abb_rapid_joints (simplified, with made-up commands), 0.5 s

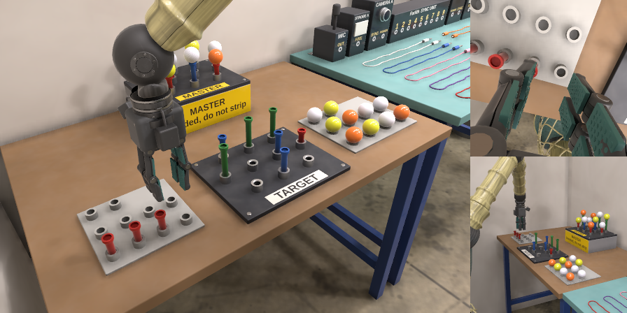R joints 138 -7 38 95 -27 -50 68, 692 157 112, 0 0 -100, -29 -96 0, 40. Torso joints 508. Camera 257 476 514, 54 -63 -56, -78 -63 -4
MoveAbsJ [137.5,-6.9,37.9,94.7,-26.8,-49.8,68.3], v10, fine, tool0;
g_MoveTo 39.5;
Set_torso [508.0];

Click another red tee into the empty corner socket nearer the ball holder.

MoveAbsJ [135.0,-9.8,37.7,92.3,-26.7,-48.3,69.3], v80, fine, tool0;
